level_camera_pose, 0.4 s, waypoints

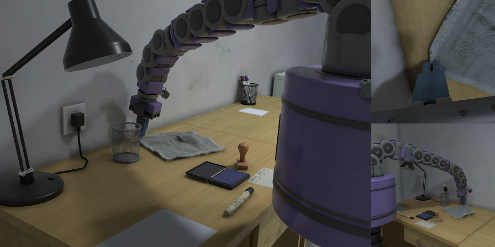R -139 384 1257, -18 98 13, 86 22 -46, 3. Camera 1172, 1 27 96, 100 -4 0
R465596564482598513586522454003

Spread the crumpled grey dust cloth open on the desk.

R465599565481597514586523454006
